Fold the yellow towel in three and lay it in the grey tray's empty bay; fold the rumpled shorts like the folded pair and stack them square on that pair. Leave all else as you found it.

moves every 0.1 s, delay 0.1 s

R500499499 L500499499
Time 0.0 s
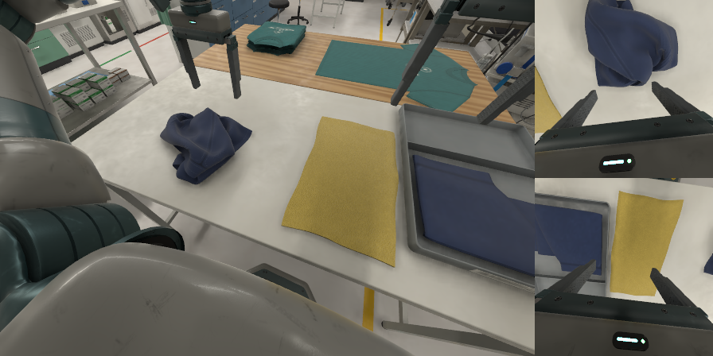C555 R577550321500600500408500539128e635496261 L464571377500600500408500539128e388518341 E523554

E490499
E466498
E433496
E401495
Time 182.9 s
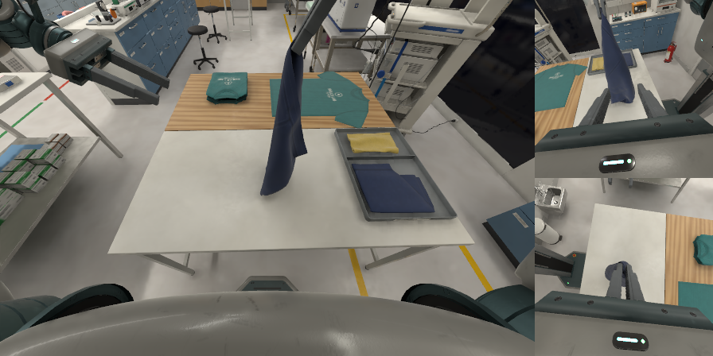C555 R517542368450587500500500600009e610488307 L437560356586551500500500400064e345542280 E500554

R501498499500506500500 L502504498500498499500
R501497499500509500500 L502507498500497499500
R501497500500512500500 L502509498501497498500
R501497501500515499500 L503511498501496498500
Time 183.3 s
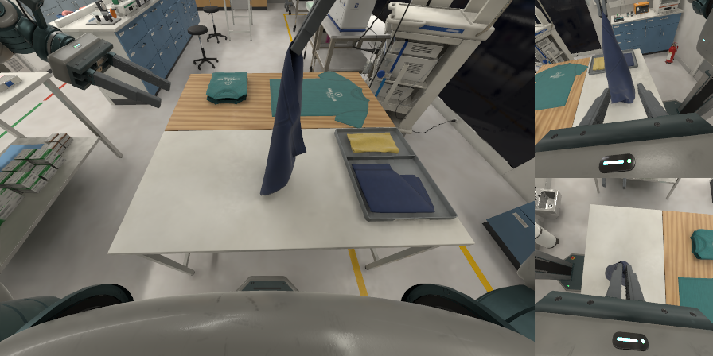C555 R516542368451587505510500599009e610485305 L437563356587550502502500400064e344544278 E500554

R501497502499517499500 L504513498501496498500
R501497502499518499500 L504513498500495498500
R501496502499518499500e490482488 L504513499500495497500e497504493
R501497502500518499500 L505513499500495497500
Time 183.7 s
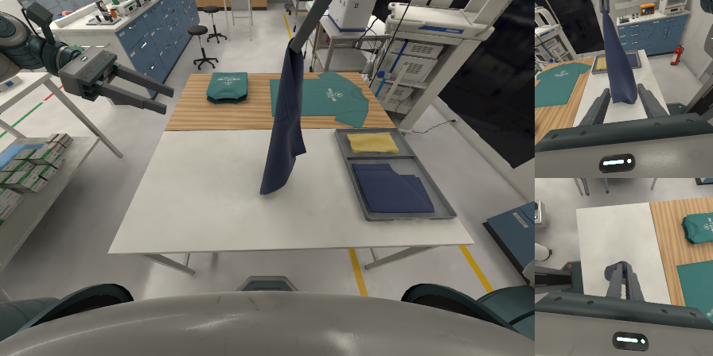C555 R516542370454588512528501596009e609482302 L438567356587548506507501400064e343546276 E500554

R502496502500518499500e490486491 L506513498501496497500
R502496502500518499500e493491495 L506513498501496498500
R502496502499517499500e492492496 L506513498501495498500
R502497502499517499500e491492497 L506513499500495498500
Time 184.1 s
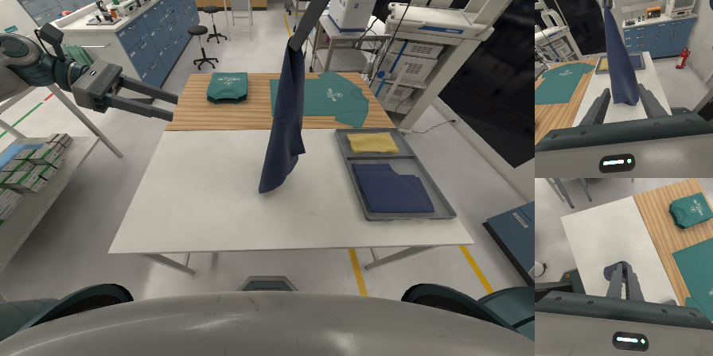C555 R516541371458588521548501588008e607476298 L440572356589545511512501401064e341547273 E500554

R502497502499518499500e491494498 L506513499500495498500
R501497502500518499500e492496500 L506513498500495497500
R501497503500518499500e492496501 L507513498501495497500
R502497502500517499500 L507513498501495497500
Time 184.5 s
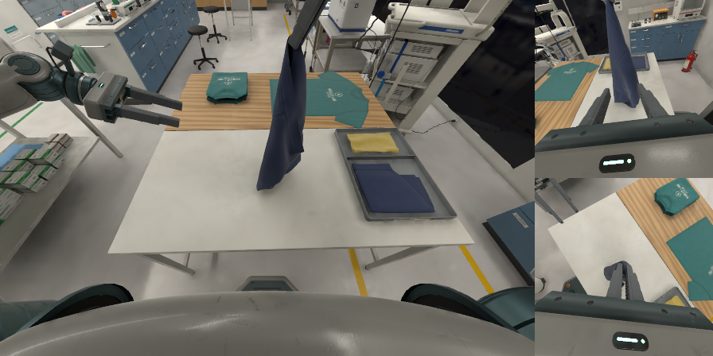C555 R516541372465589528565501576007e604474296 L442577356589542517518501402064e340549270 E500554

R502497502500517499500e487493500 L507513499501496498500
R502497502500518499500e488495501 L507512499500496498500
R502498502499518499500e489498505 L507512499500495498500
R502498502499518499500e488499506 L508512499500495498500
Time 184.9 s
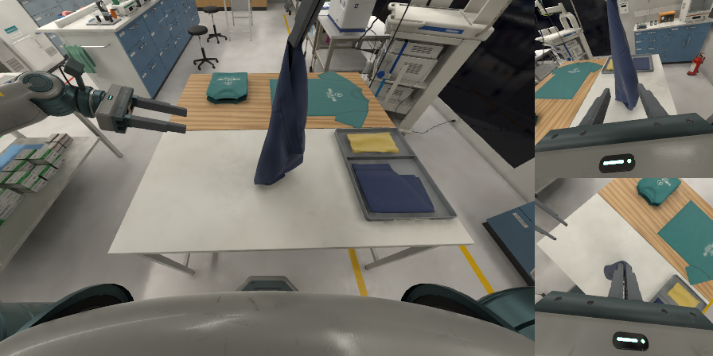C555 R517540374473590534580501561004e601471295 L444582356589540521523501403064e340551269 E500554

R502498502499518499500 L508512499501495498500
R502498502500518499500e485496503 L508513498501495497500
R502498502500518499500e485497505 L508512498501495497500
R502498501500517499500 L508512498500496497500
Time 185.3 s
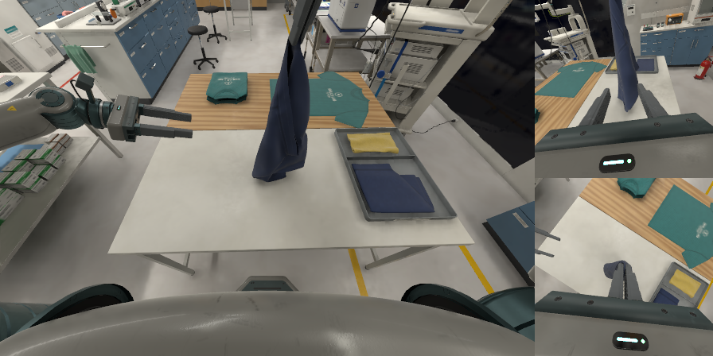C555 R517540375482591538591500542004e596470296 L446586356589537527529500404064e339553267 E500554

R502498501499518499500 L508512499500496498500
R502498502499518500500e481496504 L508512499501496498500
R502498502499518500500e484500507 L508512499501495498500
R502498501499517500500 L508512499501495498500
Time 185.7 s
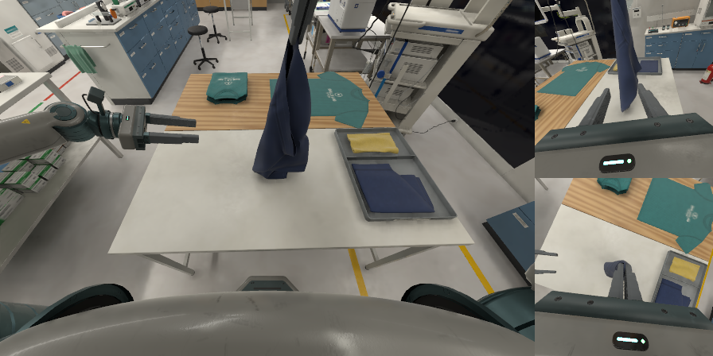C555 R517540376492591540598500520004e590468297 L449591356588534533535500406064e339555266 E500554

R502499501499517500500 L510512499501496498500
R502498501499518501500 L510511499502496498500
R501498501499518501500e482500507 L511511498502496497500
R501498501499518501500e486504511 L511511499502496497500
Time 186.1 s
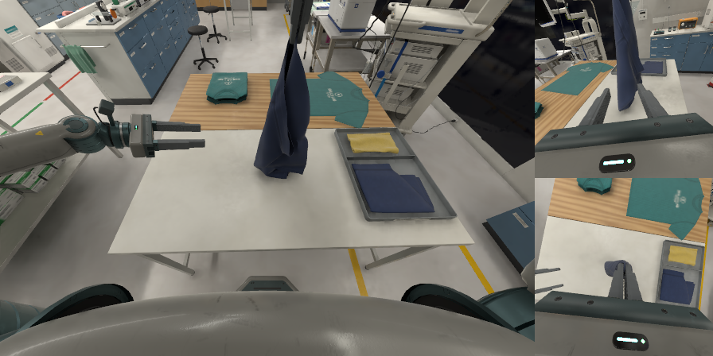C555 R517540377500592539600501499004e584467298 L452596356587531537539501408064e339557267 E500554

R501498502499518501500 L512512499501496497500
R502499503499518501500 L512512499501496498500
R502499502499518500500 L513512499501495498500
R501498501499517500500 L512511499502495498500
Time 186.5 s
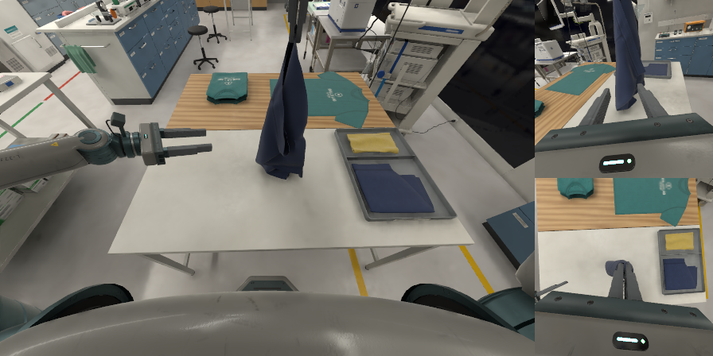C555 R517540378507593537598501478004e579467300 L455600356586528542544500410064e340561268 E500554

R500497501499518500500 L512511498502496498500
R500498502499518501500e482505510 L513511498501496498500
R501499502499518501500e486509514 L514511499501496498500
R502499503499517501500 L515511500501495498500
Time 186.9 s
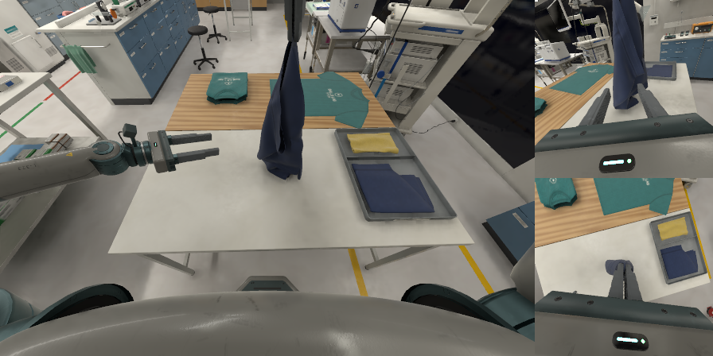C555 R517540379514593533591501458004e573468302 L459604357585525547548501413064e341566270 E500554

R502499503499517500500 L515511499501496497500
R501498502499518500500 L515511499502496497500
R499498501499518500500 L514511498502496497500
R499498501499518501500e483510512 L515511498502495498500
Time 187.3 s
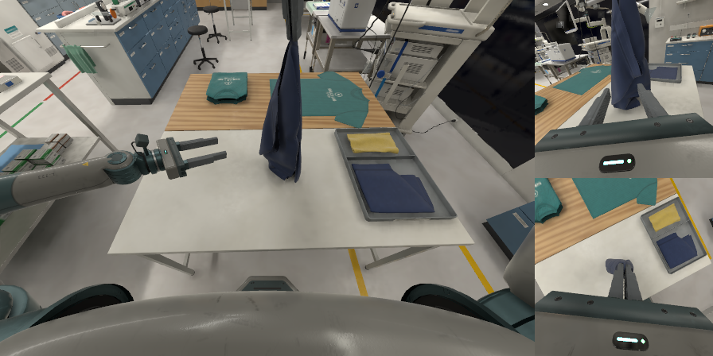C555 R517540380520594528580501440004e567469304 L464609357583521551553501415064e343573271 E500554

R500499502499518501500e487514516 L515511499501495498500
R502499503499518501500 L517510500501496498500
R502499503499518500500 L517510500501496498500
R500499502499517500500 L516510499501496498500
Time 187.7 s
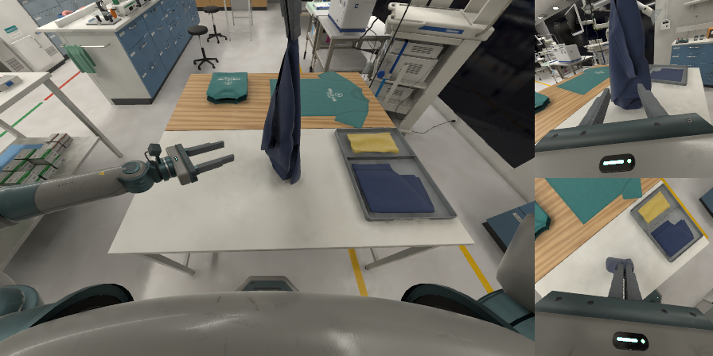C555 R517540382524595522567500426004e564472308 L468612357581519556557500418064e345578273 E500554

R499498501499515500500 L513509498502496498500
R499498500500513501500 L512508498501497498500
R501498500500510501500 L509505499501497498500
R502499500500507500500 L508503499
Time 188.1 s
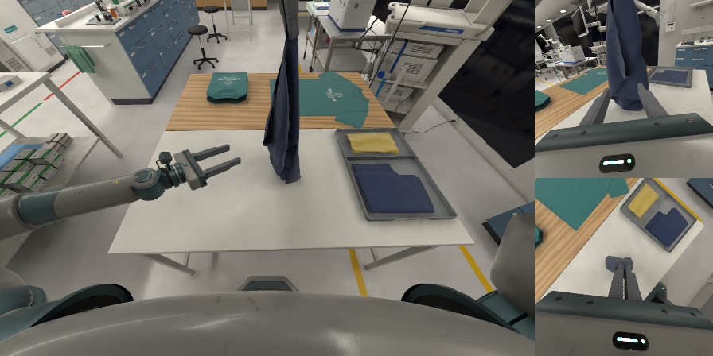C555 R516540383527595516552500415004e558474310 L473616357579516559560500420064e349587275 E500554

hold
R501499499
hold
hold
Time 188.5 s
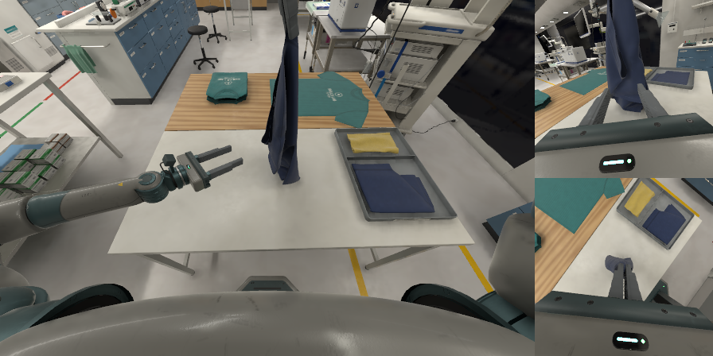C555 R516540383528595515549499413004e556475310 L474616357578515560561500421064e349588275 E500554

hold
hold
hold
L502499499
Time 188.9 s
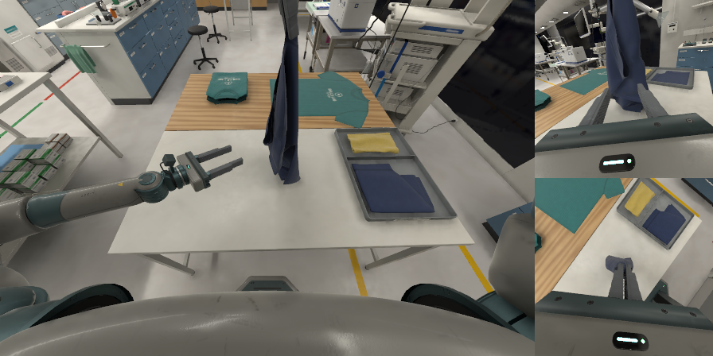C555 R516540383528595515549499413004e556475310 L474616357578515560561500421064e349588275 E500554

R503498498
L503499499
hold
hold
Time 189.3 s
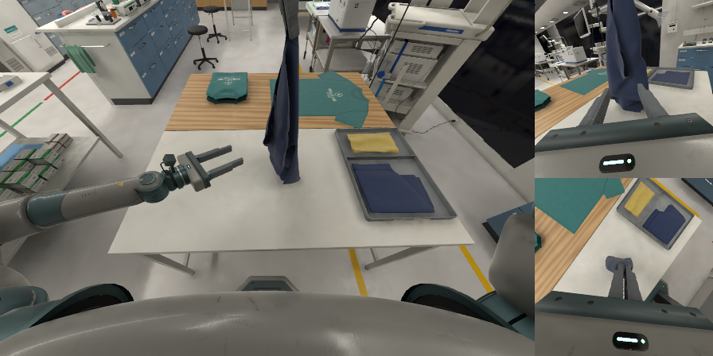C555 R516540383528595515549499413004e557474310 L474616357578515560561500421064e349588275 E500554

hold
hold
hold
hold
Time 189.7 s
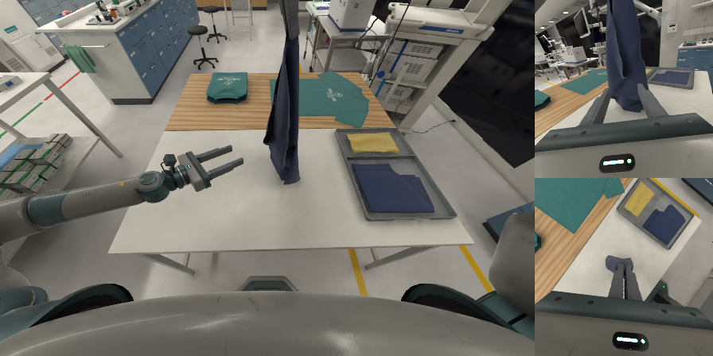C555 R516540383528595515549499413004e557474310 L474616357578515560561500421064e349588275 E500554

hold
hold
hold
hold
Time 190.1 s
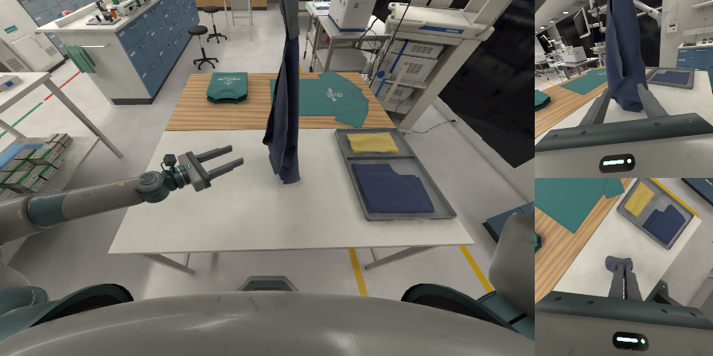C555 R516540383528595515549499413004e557474310 L474616357578515560561500421064e349588275 E500554

hold
hold
hold
hold
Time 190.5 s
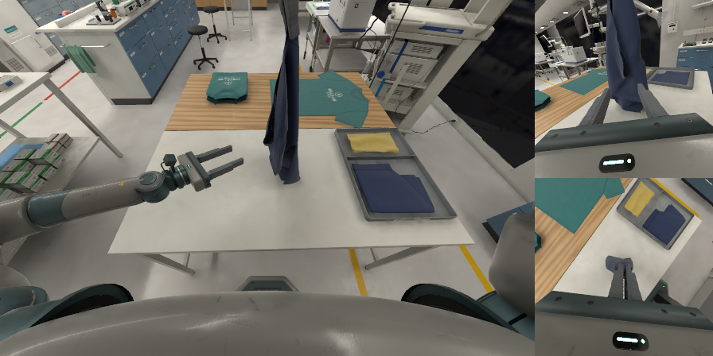C555 R516540383528595515549499413004e557474310 L474616357578515560561500421064e349588275 E500554

hold
hold
hold
hold
hold
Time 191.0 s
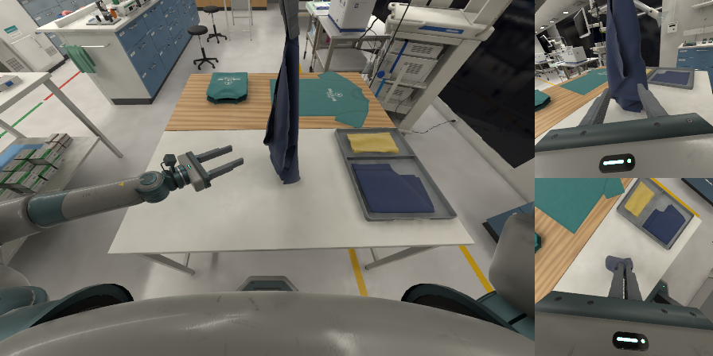C555 R516540383528595515549499413004e557474310 L474616357578515560561500421064e349588275 E500554

hold
hold
hold
hold
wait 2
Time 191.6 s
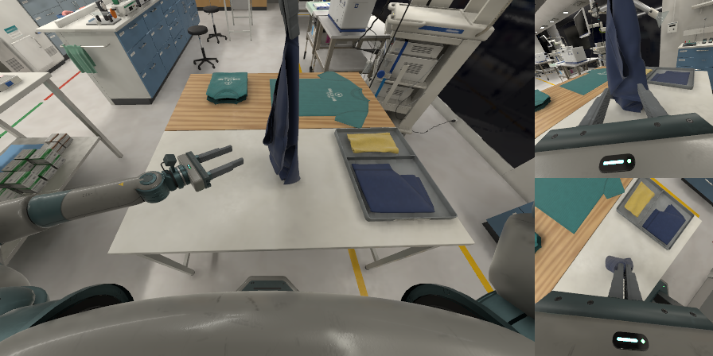C555 R516540383528595515549499413004e557474310 L474616357578515560561500421064e349588275 E500554

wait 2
L503499500
L506499502
L511500505
L516500509
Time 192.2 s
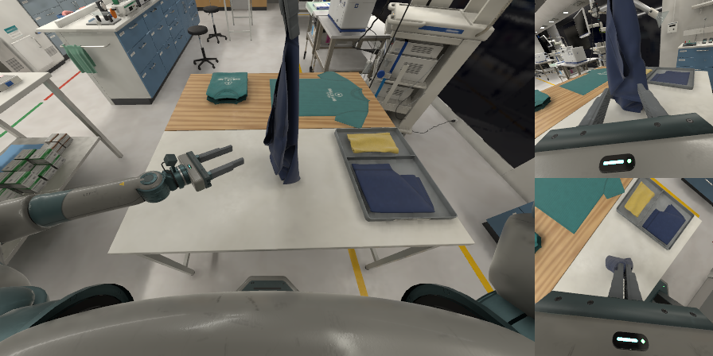C555 R516540383528595515549499413004e557474310 L475616357578515560561500421064e350589276 E500554

L521500513
L525501515500500500497
L528501517
L529502518
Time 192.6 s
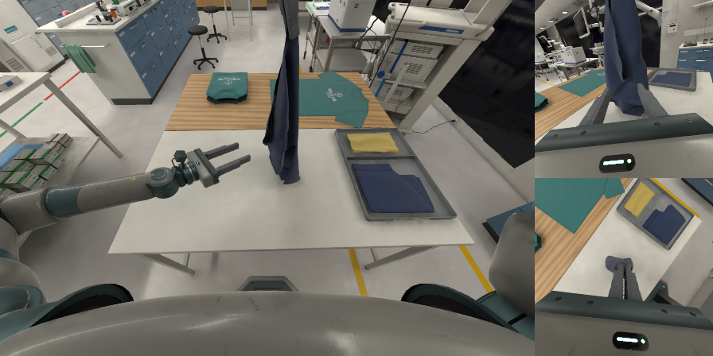C555 R516540383528595515550499413004e557474310 L481617361578515560561500421061e354590283 E500554

L529502518
L528502518
L528502518
L528503518
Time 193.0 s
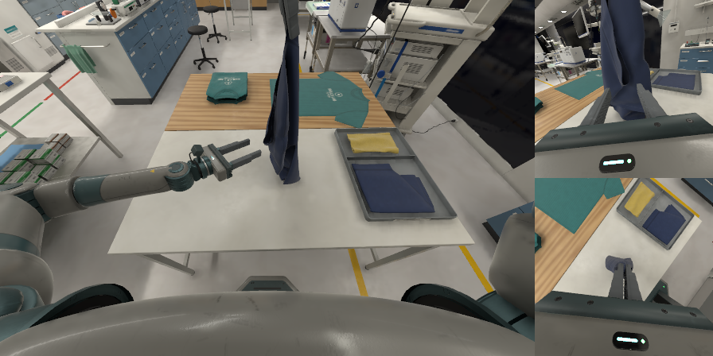C555 R516540383528595515549499413004e557474310 L491618369578515560561500421061e363593295 E500554

L528503518
L528502518
L525502516
L521502513
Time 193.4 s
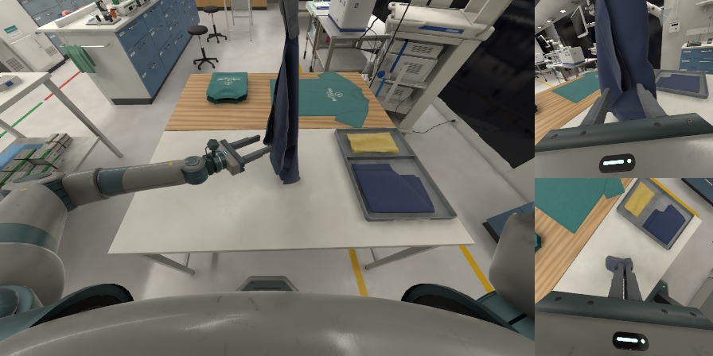C555 R516540383528595515549499413004e557474310 L500619375578515560561500421061e370594302 E500554

L515501509
L511501506
L507499503
hold
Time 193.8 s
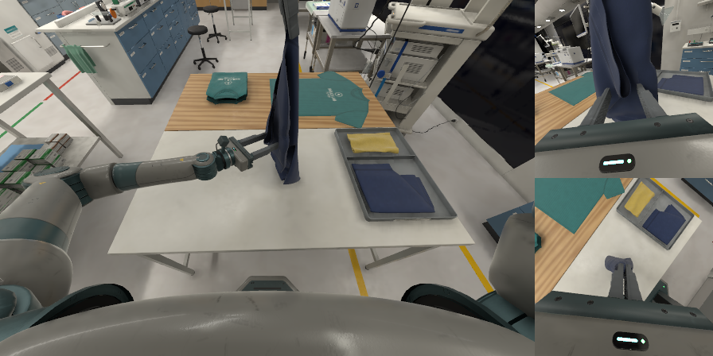C555 R516540383528595515549499413004e556474310 L505620379578515560561500421061e375595307 E500554

hold
hold
hold
hold
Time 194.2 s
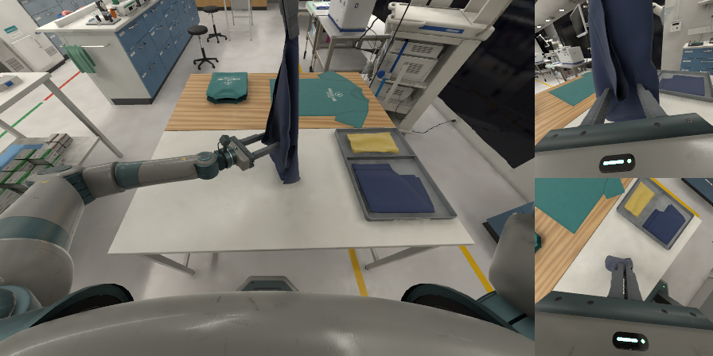C555 R516540383528595515550499413004e556474310 L506620379578515560561500421061e376595307 E500554

hold
hold
hold
hold
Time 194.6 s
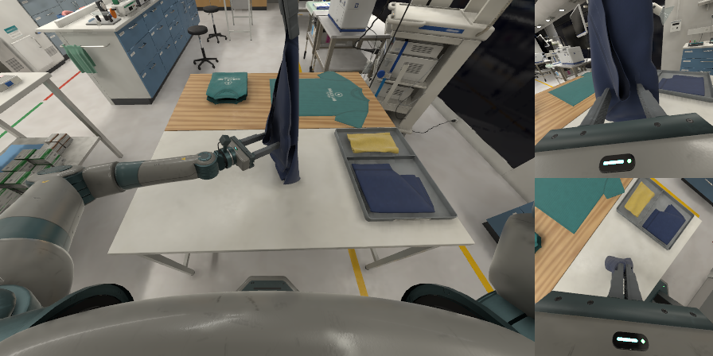C555 R516540383528595515550499413004e557474310 L506620379578515560561500421061e376595307 E500554

hold
hold
hold
hold
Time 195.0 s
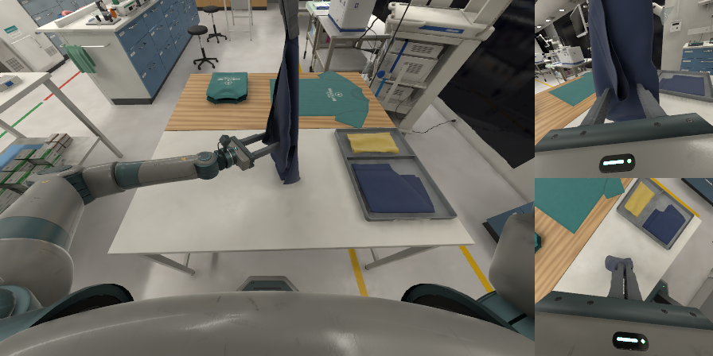C555 R516540383528595515549499413004e557474310 L506620379578515560561500421061e376595307 E500554

hold
hold
hold
hold
hold
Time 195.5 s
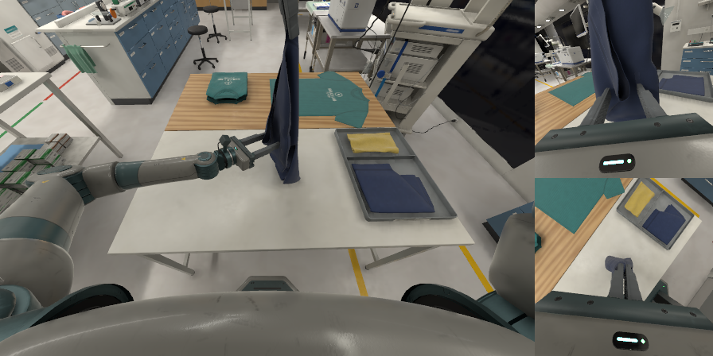C555 R516540383528595515549499413004e557474310 L506620379578515560561500421061e376595307 E500554

hold
hold
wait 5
L501499499500500501460
L501499499500500501460
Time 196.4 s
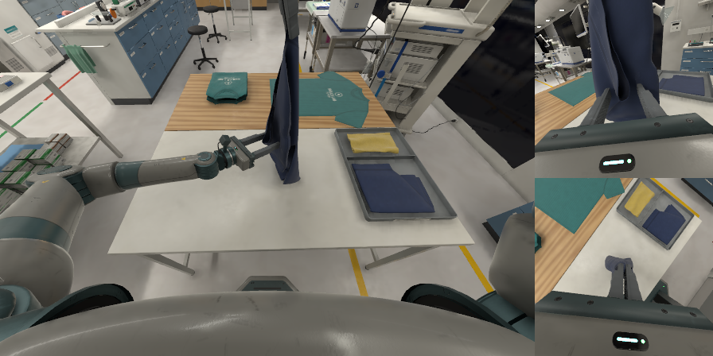C555 R516540383528595515549499413004e557474310 L506620379578515560561500421061e376595307 E500554

L501499499500500500460
L501499498500500500490
L501499498500500500495
L501499499500500500495
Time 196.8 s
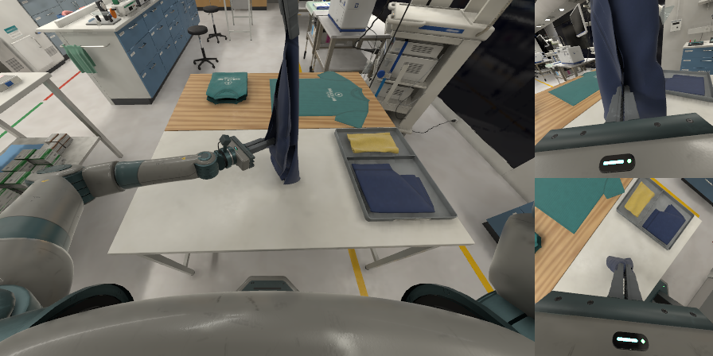C555 R516540383528595515549499413004e556474310 L506620379578515560561500421010e376595307 E500554

L501499499
hold
hold
hold
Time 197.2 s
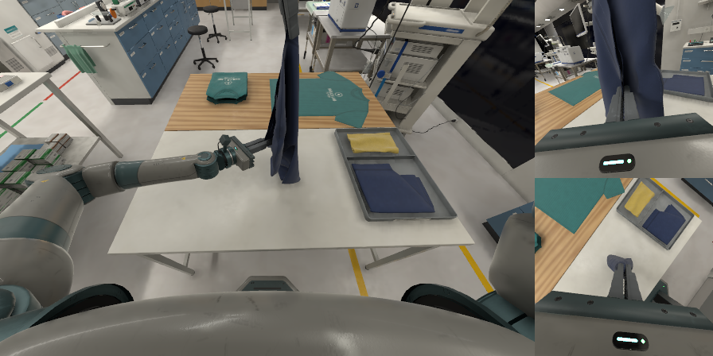C555 R516540383528595515549499413004e557474310 L506620379578515560561500421004e376595308 E500554

hold
hold
hold
hold
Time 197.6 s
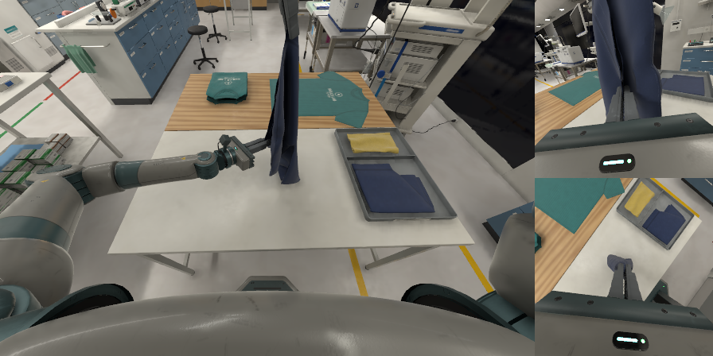C555 R516540383528595515549499413004e557474310 L506620379578515560561500421004e376595307 E500554

hold
hold
hold
hold
hold
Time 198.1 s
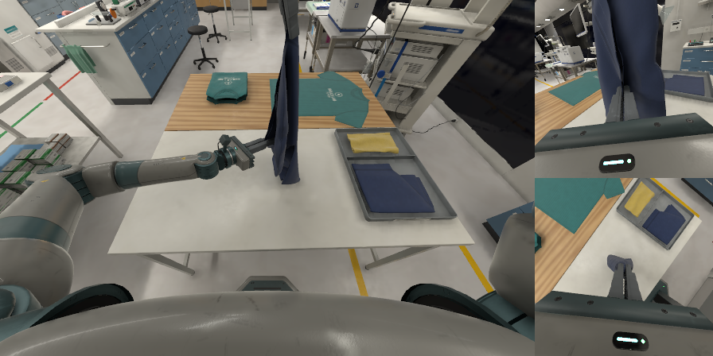C555 R516540383528595515549499413004e557474310 L506620379578515560561500421004e376595307 E500554

hold
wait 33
R502499498500499501500 L500498497
R503499498500496501500 L498497496500501501500
R504498498500493500500 L494495493499502502500
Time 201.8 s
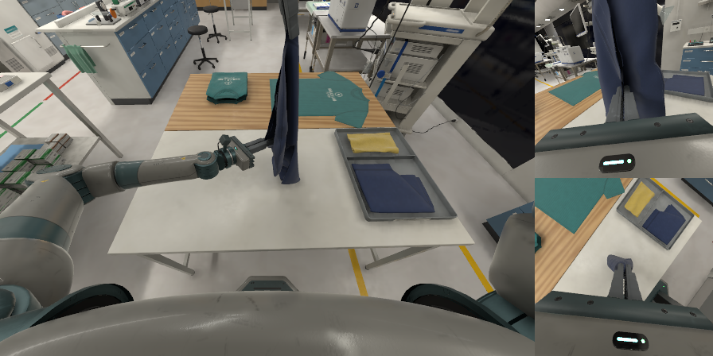C555 R516540383527595515550499413004e558474310 L506620379578515560561500421004e375594307 E500554

R505498497500490500500 L491492490499503503500
R505498497500486500500 L488489487498504504500
R506498497500483500500 L486487486498505505500
R507499497500481501500 L484485486497506505500
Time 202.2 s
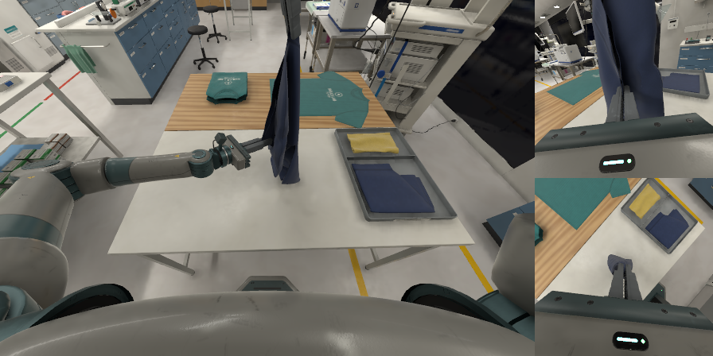C555 R517540382525595519561499421004e562473309 L502618376580519557558500419004e370586307 E500554

R508499497500480501500 L484485486497507505500
R508498497500479501500 L484484487497507506500
R508498497500480500500 L485483487497506506500
R507498497500480500500 L486482489497506506500
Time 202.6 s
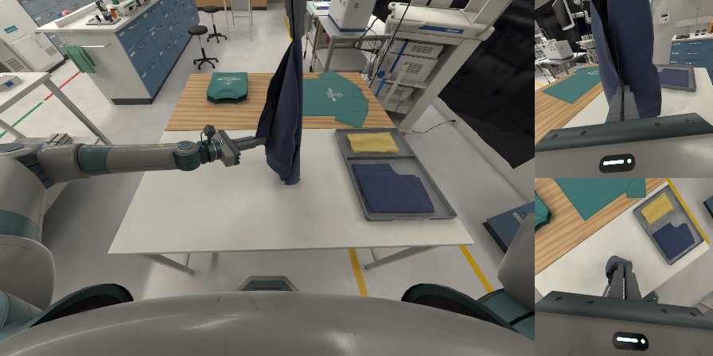C555 R519540382519595524578500437004e571473308 L496613372582526550552501415004e364571307 E500554

R508499497500480500500 L486482490497506505500
R508499497500480501500 L487482492497506505500
R508499497500480501500 L487482493497506506500
R508499498500480500500 L488481494497506506500
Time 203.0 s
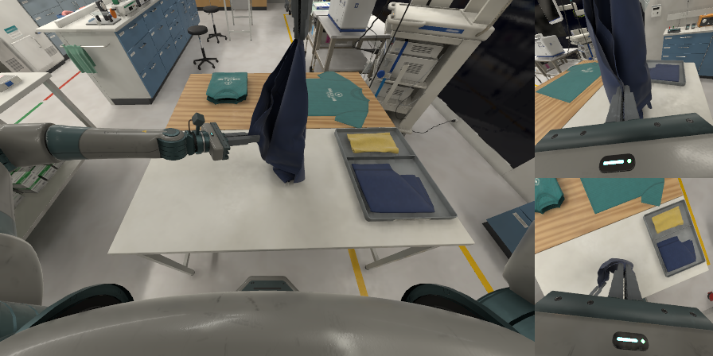C555 R521540382514595527589500455004e577474308 L492608369584531545547501412004e362559306 E500554

R508499498500480500500 L488480495497506507500
R508499498500480500500 L488480497497506508500
R509499497501480501500e523508500 L489479499497506509500
R509499497501480501500e523508500 L489478500497506509500
